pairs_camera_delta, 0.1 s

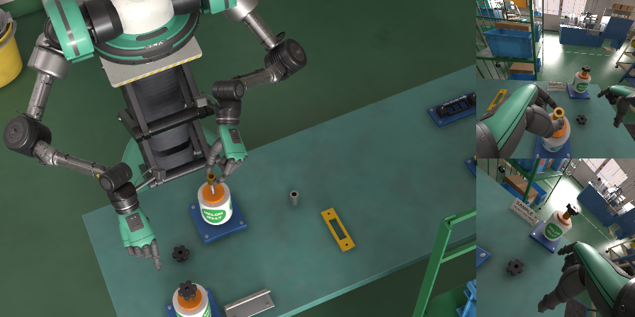R -223 225 1933, 6 56 82, 40 74 -54, 73, tips 15 -13 123, 16 106 123, 6 44 74, -10 40 66, -22 39 60. L -63 46 1935, -48 78 41, -61 -63 48, 8, tips 15 -31 124, 16 -63 125, 6 -45 63, -10 -43 56, -22 -42 51. Base. Camera 1813, -7 -56 -82

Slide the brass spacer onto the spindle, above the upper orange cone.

R: position x=+0 y=+0 z=+0 grip=-1 thumb thumb_x=+0 thumb_y=+1 thumb_z=+1 index index_x=+0 index_y=+0 index_z=+0 middle middle_x=+0 middle_y=+0 middle_z=+0 ring ring_x=+0 ring_y=+0 ring_z=+0 little little_x=+0 little_y=-1 little_z=+1 | L: position x=-1 y=+2 z=+1 rotation rx=-0.1 ry=-0.1 rz=-0.1 grip=-8 thumb thumb_x=+1 thumb_y=-12 thumb_z=-4 index index_x=+1 index_y=+13 index_z=-4 middle middle_x=+0 middle_y=+0 middle_z=+0 ring ring_x=+0 ring_y=+0 ring_z=+0 little little_x=+0 little_y=+0 little_z=+0 | base forward=+0 left=+0 turn_left=+0.0
